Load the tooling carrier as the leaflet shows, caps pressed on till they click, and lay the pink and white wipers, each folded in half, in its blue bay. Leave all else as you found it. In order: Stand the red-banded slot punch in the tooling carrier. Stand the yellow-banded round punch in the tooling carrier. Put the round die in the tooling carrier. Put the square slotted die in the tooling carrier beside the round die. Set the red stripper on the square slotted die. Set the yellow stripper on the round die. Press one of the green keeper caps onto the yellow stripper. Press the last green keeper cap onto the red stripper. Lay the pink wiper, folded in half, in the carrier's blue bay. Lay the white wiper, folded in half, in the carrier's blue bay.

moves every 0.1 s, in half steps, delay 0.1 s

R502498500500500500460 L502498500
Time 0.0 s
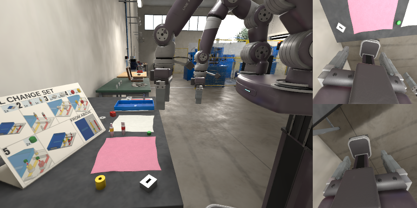C517 R560559454501600500523500597094e585436453 L508543385501600500523500597094e554435372

R504506498500508500460 L513498487500496502500
R508516495500522502466 L528500470500492502500
R511524493500532502500 L548500444500486502500
R511528493500536502500 L564502422500480500500
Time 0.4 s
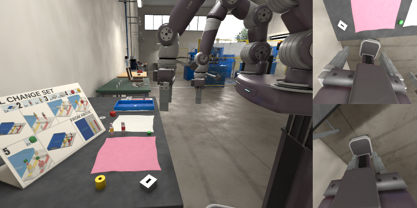C517 R561562453500600500535500594046e583438452 L513543379500600500518500598094e557432369

R511528491500536502500 L573502412500476500500
R511528491500538500500 L575502409500474500500
R511528493500538500500 L575500409498474500500
R511528493500538500500 L575500409498474498500
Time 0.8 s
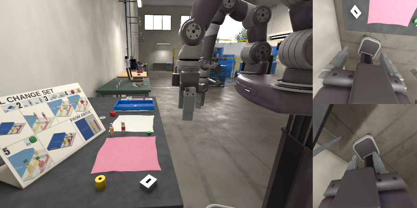C517 R563568452500600500560499580046e579443451 L528543360499600501500499600094e565427359

R511530493498536500500 L577502409498476498500
R511530493498536502500e494528497 L581502409498476498500e524492474
R514528495500536502500e504526496 L583502413498474498500e537486459
R512522495500532500500e507524493 L585500415498474500500e541490460
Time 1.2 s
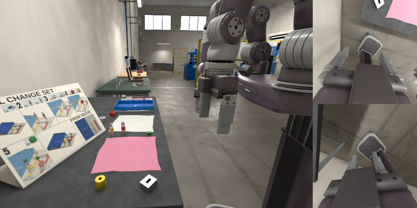C517 R565575450500600500579500562046e578448450 L543544342500600501482499598094e573424350

R508514495500522500500e508516495 L590502418498476500500e545492462
R504506498 L592502422498476498500e543496462
L595502430498476496500
L593502440498476496500
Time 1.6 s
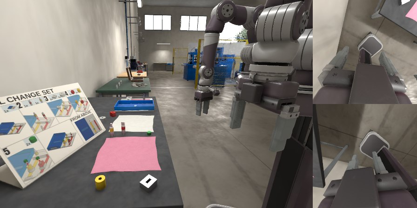C517 R566577449500600500584500554046e579450450 L561545326499600501465499594094e582423342

R500498502 L579502457498480498500
L558502473498488498500
L533500485498494498500
L513500493
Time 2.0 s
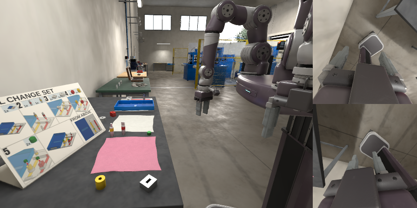C517 R566577450500600500584500554046e579450450 L573545320499600501456499590094e588422338

hold
hold
L502498500
hold
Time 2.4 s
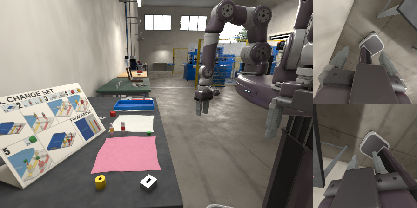C517 R566577450500600500584500554046e579450450 L574545319500600500456500590094e588423338

hold
R502498502
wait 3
E490508
E468527
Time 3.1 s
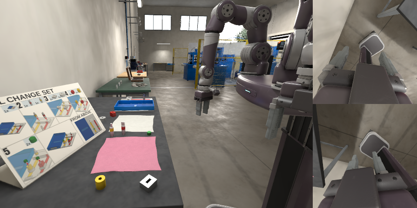C517 R566576450500600500584500554046e579450450 L574545319500600500456500590094e588423338

E443549
E431559
E442549
hold
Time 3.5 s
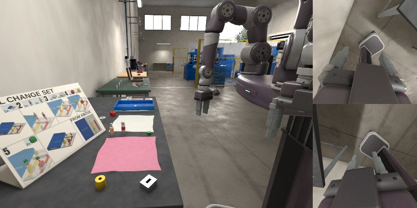C517 R566576450500600500584500554046e579450450 L574545319500600500456500590094e588423338

hold
hold
hold
hold
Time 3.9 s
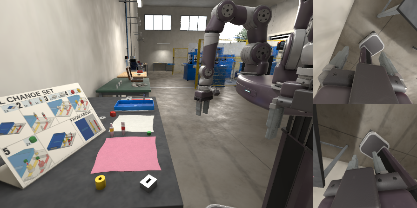C517 R566576450500600500584500554046e579450450 L574545319500600500456500590094e588423338

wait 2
B502499503
B508495510
B517490520
B526485531
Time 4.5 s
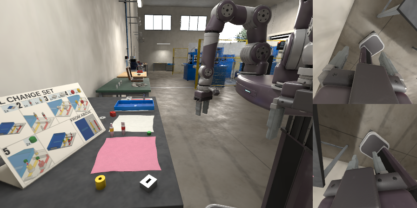C517 R564576450500600500583500555046e575450451 L574545319499600501454499589094e587423340

B535480540
B542476549
B548473556
B554471563
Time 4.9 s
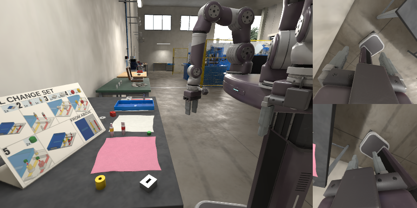C517 R545576453500600500576500565046e554450456 L571545325500600500443500582094e582422347

B558470567
B561468571
R498500500 B563467573
B563467574
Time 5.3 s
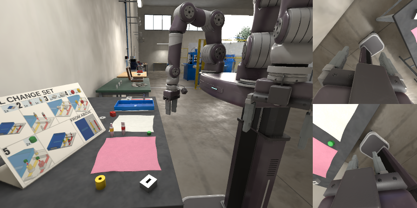C517 R515576453500600500561500579046e522450458 L566545333499600500428500569094e571423357

B562468572
B560468569
L502500498 B556470565
B550473559
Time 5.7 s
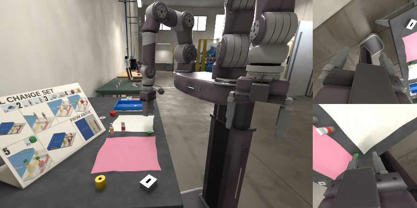C517 R480577446500600500542500591046e491450453 L557545340500600500414500551094e560423364

B544476552
B537479544
B530483535
B521488525
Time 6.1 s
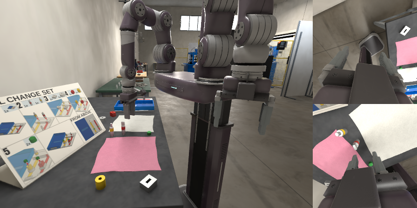C517 R463577438500600500530500595046e471450446 L552545343500600500409500540094e551422367

B512493515
hold
hold
hold
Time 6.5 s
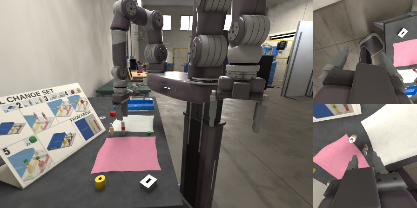C517 R458577436500600500527500596046e468450444 L551545344500600500407500537094e550422368

hold
hold
hold
hold
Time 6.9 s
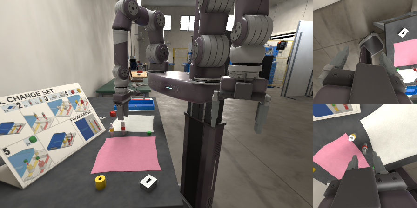C517 R459576436500600500527500596046e468450444 L551545344500600500407500537094e550423367

hold
R499522504
R494546504e486546493 Le501500498
R495560502e474556482
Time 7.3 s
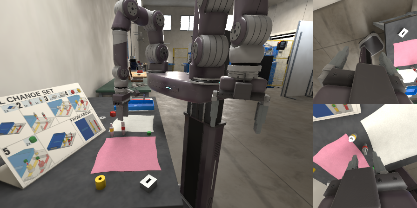C517 R458580436500600500527500596046e466455443 L552545344500600500407500537094e550422367

R497560501e465554473
R499546502e471544475
R499530502e484528486
R499512502
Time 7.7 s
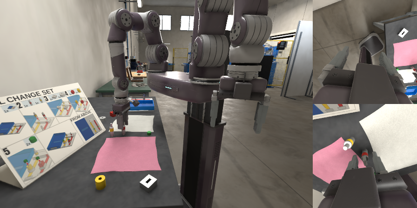C517 R458591436500600500527500596046e461464439 L551545343500600500407500537094e550422367

hold
hold
hold
R502500501500500500460
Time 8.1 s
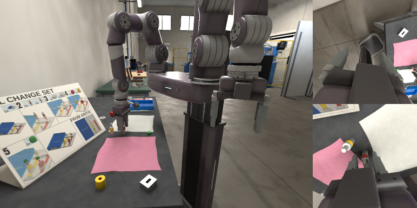C517 R458592436500600500527500596046e460464439 L551545344500600500407500537094e550422367

R502500501500500500460
R499498502500500500466
R499498502
R499494502
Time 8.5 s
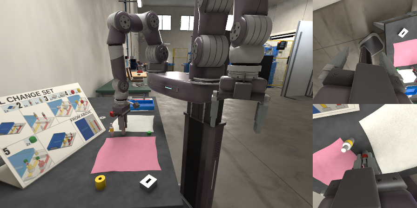C517 R458592436500600500527500596019e460464439 L551545344500600500407500537094e550422367

R499474508
R497452520500498500500e498454518 Le499500502
R491448554500496500500e486448544
R481454587500496500500e476456572 Le499498496
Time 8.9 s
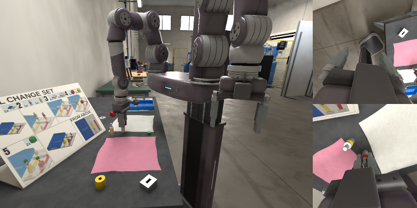C517 R457584441500600500525500597019e459457444 L551545344500600500407500537094e550422367

R475468606502496501500
R471482611502496501500
R468490612502494501500
R464494610502494501500
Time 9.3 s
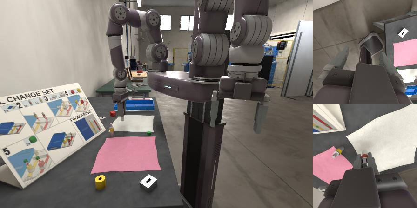C517 R452580460500600499523501597019e453452464 L551545344500600500407500537094e550422367

R461494609
R457494608502496501500
R455490607502494501500
R454488609503494499500
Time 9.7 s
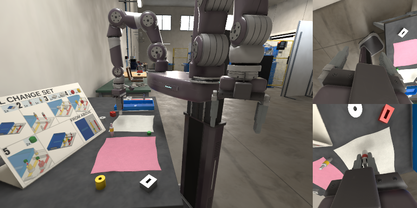C517 R444579482500600499519501598019e448451485 L551545344500600500407500537094e550422367

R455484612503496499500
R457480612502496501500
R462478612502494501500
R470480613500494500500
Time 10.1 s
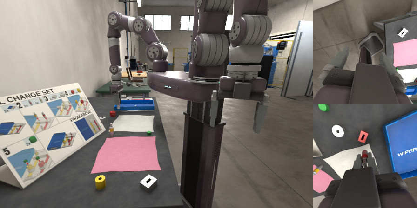C517 R436576504500600500516500599019e446449502 L551545344500600500407500537094e550422367

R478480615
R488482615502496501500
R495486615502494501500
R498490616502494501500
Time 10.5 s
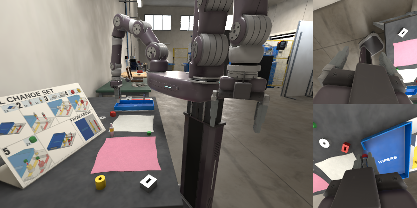C517 R431573531500600499511501599019e452450515 L551545344500600500407500537094e550422367

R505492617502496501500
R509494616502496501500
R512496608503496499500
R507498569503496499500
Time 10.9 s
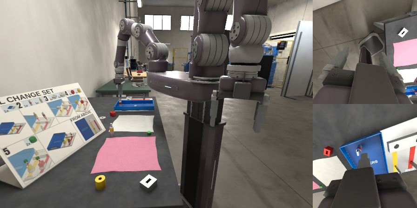C517 R433571552500600499509501600000e457454527 L551545344500600500407500537094e550422367

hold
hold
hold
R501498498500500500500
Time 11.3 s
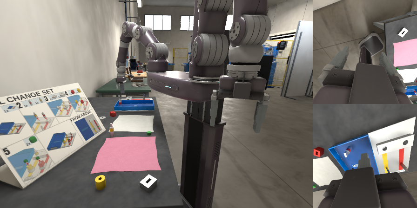C517 R433572558500600500507500600000e458455528 L551545344500600500407500537094e550422367

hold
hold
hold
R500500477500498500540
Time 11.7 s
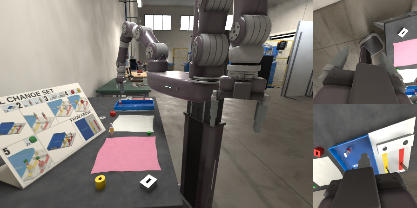C517 R433571558500600500507500600000e458456528 L551545344500600500407500537094e550422367

R496504452502494501540
R493506431502492501540
R492506421500490500517
R494504434500492500500
